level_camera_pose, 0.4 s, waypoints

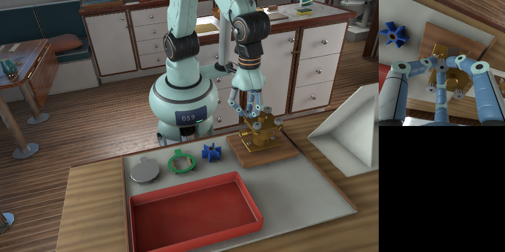R 141 454 720, 0 100 0, 100 0 7, 18, tips 0 -17 145, 15 8 145, -15 8 145. Base. Camera 593, -5 56 82, 100 8 0
R535614430500600500600500507018t500500500i500500500m500500500 B500500500

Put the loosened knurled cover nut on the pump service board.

R535613430500600500553500585004t500509496i486491492m514494493
